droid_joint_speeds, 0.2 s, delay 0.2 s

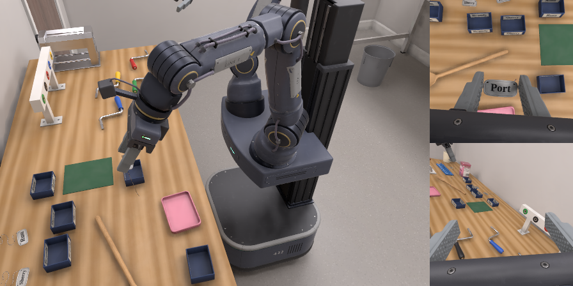R joints 11 -26 -20 110 59 78 63, 332 -265 293, 65 75 -11, 73 -57 38, 110. L joints -42 20 -75 69 20 70 141, 527 386 214, 51 -5 -86, -10 -99 0, 44. Torso joints 321. Base. Camera 483 898 688, -20 -71 -67, -96 27 0

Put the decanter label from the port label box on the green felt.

[0.00, 0.00, 0.00, 0.00, 0.00, 0.00, 0.00, 0.00, 0.07, 0.42, 0.21, -0.33, 0.18, 0.04, 0.32, 0.63, 0.000, 0.000, 0.000, 0.00]
